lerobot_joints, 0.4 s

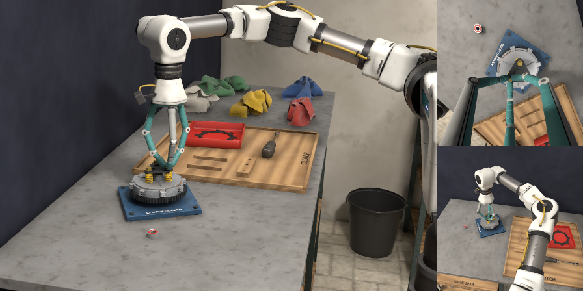R joints 114 16 -103 66 -72 89 -70, 637 7 104, 0 0 -100, 47 -89 0, 5, tips 0 -8 199, 8 4 199, -8 5 199. Torso joints 257. Base. Camera 274 1241 609, 18 -92 -34, -98 -20 2
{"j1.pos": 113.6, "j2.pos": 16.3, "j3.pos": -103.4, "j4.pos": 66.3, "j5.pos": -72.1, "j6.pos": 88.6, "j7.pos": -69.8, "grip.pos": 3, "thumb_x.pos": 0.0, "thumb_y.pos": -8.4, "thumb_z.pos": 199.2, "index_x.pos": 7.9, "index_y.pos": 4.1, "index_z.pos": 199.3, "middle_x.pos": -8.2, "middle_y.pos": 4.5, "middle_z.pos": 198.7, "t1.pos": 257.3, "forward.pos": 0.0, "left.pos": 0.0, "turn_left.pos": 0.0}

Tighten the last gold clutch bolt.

{"j1.pos": 117.0, "j2.pos": 15.4, "j3.pos": -109.2, "j4.pos": 66.4, "j5.pos": -67.2, "j6.pos": 86.1, "j7.pos": -7.9, "grip.pos": 0, "thumb_x.pos": 0.0, "thumb_y.pos": 3.7, "thumb_z.pos": 194.5, "index_x.pos": -7.1, "index_y.pos": -4.3, "index_z.pos": 192.4, "middle_x.pos": 5.1, "middle_y.pos": -4.1, "middle_z.pos": 192.7, "t1.pos": 255.5, "forward.pos": 0.0, "left.pos": 0.0, "turn_left.pos": 0.0}
